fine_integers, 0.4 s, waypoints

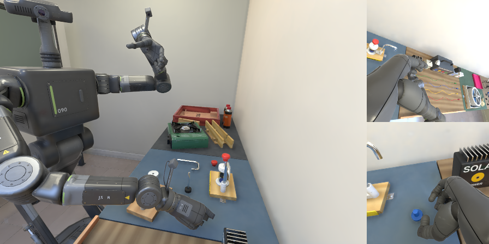R 669 -12 851, 12 67 -73, 98 -18 0, 17, tips 16 24 107, 17 68 108, 6 44 74, -9 40 66, -21 39 60. L 415 54 1359, 15 -94 -29, -89 -26 38, 96, tips 15 12 123, 21 -106 124, 4 -106 125, -13 -107 122, -28 -104 102. Base. Camera 767 -464 1327, -35 88 -32, 92 38 4
66903,-1188,85084,-19593,-16396,-7668,1739,1650,2360,10653,1701,6835,10798,596,4363,7383,-950,3983,6580,-2082,3888,5957,41526,5365,135907,17283,-9482,8871,9600,1503,1197,12309,2112,-10564,12424,398,-10618,12530,-1256,-10691,12154,-2814,-10437,10222,0,0,0

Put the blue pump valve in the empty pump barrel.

67663,2577,81127,-19591,-16395,-7669,1627,1705,2450,10635,1713,6875,10722,597,4362,7475,-1050,3981,6582,-2082,3890,5959,41528,5390,135903,17296,-9497,8872,9600,1501,1195,12310,2112,-10563,12425,398,-10616,12531,-1257,-10692,12153,-2815,-10436,10223,-4,5,1
